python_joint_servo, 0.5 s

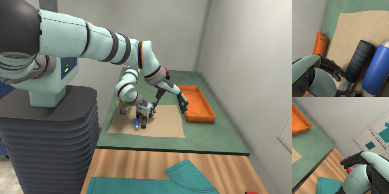R joints -54 138 64 112 93 -59 84, 505 -244 1037, 0 0 -100, 100 0 0, 81, tips 13 -10 103, 18 89 104, 3 90 105. L joints 81 16 -87 96 87 -135 139, 442 -3 838, 1 44 -90, -100 1 0, 29, tips 11 -19 104, 18 -60 106, 4 -61 105. Torso joints 236. Base. Camera 416 -750 1357, 2 87 -49, 100 1 6
right.servo_j([-0.945, 2.410, 1.114, 1.962, 1.628, -1.025, 1.458])
right.gripper.move(0.081)
right.move_thumb(0.013, -0.010, 0.103)
right.move_index(0.018, 0.089, 0.104)
right.move_middle(0.003, 0.090, 0.105)
left.servo_j([1.417, 0.271, -1.521, 1.681, 1.523, -2.355, 2.422])
left.gripper.move(0.029)
left.move_thumb(0.011, -0.019, 0.104)
left.move_index(0.018, -0.060, 0.106)
left.move_middle(0.004, -0.061, 0.105)
torso.move(0.236)
base.move(0.000, 0.000, 0.000)

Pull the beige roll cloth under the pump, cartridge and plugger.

left.servo_j([1.415, 0.277, -1.523, 1.688, 1.520, -2.354, 2.423])
left.gripper.move(0.028)
left.move_index(0.018, -0.060, 0.105)
left.move_middle(0.004, -0.060, 0.105)
